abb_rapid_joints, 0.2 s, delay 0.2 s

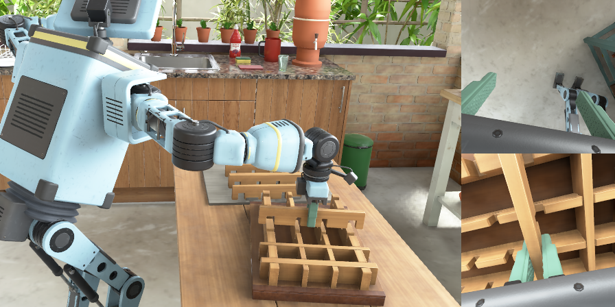R joints 117 117 -93 87 -90 87 22, 196 -739 107, 0 0 -100, -78 -62 0, 12. L joints 9 109 26 112 109 -90 29, 408 437 240, 0 0 -100, 0 -100 0, 110. Torso joints 402. Base. Camera -777 -1239 706, 73 58 -37, 64 -77 5
T_ROB_R: MoveAbsJ [117.5,116.6,-93.3,87.3,-90.0,87.0,22.4], vmax, fine, tool0;
T_ROB_R: g_MoveTo 11.6;
T_ROB_L: MoveAbsJ [9.1,108.7,26.4,112.2,109.3,-90.0,29.4], vmax, fine, tool0;
T_ROB_L: g_MoveTo 110.0;
Set_torso [401.9];
Set_base [0.0,0.0,0.0];

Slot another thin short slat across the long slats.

T_ROB_R: MoveAbsJ [117.7,116.6,-94.9,85.6,-90.1,85.5,20.7], vmax, fine, tool0;
T_ROB_R: g_MoveTo 0.0;
T_ROB_L: MoveAbsJ [8.8,108.8,26.3,112.2,109.2,-89.7,29.4], vmax, fine, tool0;
Set_torso [403.5];
